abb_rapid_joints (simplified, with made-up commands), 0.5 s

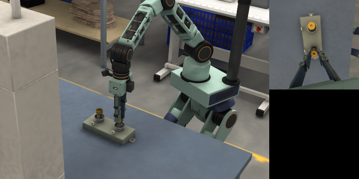R joints 10 36 35 84 -22 66 -92, 565 128 100, 0 -1 -100, -86 -51 0, 28. Torso joints 322. Base. Camera 1388 1325 1068, -52 -69 -50, -81 58 3
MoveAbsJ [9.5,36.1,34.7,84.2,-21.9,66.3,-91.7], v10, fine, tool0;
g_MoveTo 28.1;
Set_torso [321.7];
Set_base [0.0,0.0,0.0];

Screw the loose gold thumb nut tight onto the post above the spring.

MoveAbsJ [0.3,33.0,20.4,84.7,-12.6,63.9,-33.9], v150, fine, tool0;
g_MoveTo 17.0;
Set_base [-0.1,0.0,0.0];
